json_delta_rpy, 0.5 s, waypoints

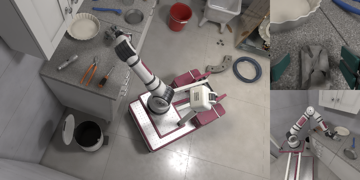R 393 -671 893, 19 -78 -60, -92 -35 17, 89. Camera 793 294 2264, -24 -30 -92, -89 45 9

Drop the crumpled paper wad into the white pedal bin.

{"arm": {"position": {"x": -1.5, "y": -0.1, "z": 0.0}, "rotation": {"roll": 0.0, "pitch": 0.4, "yaw": -0.3}, "grip": 0.33}}
